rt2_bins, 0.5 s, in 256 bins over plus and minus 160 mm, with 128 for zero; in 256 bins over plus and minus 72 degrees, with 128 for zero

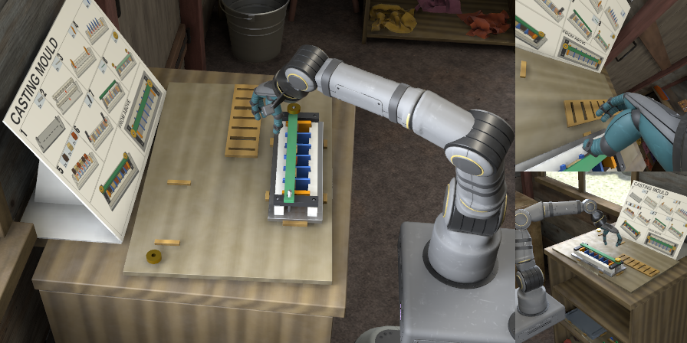R 458 -110 112, -1 -1 -100, 62 -78 0, 42, tips 13 13 104, 20 67 105, 5 67 105. Base. Camera 348 1082 1112, 8 -72 -69, -99 -10 -1

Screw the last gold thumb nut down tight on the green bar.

0 177 205 128 129 127 141 124 128 128 128 128 128 128 128 128 128 128 128 128
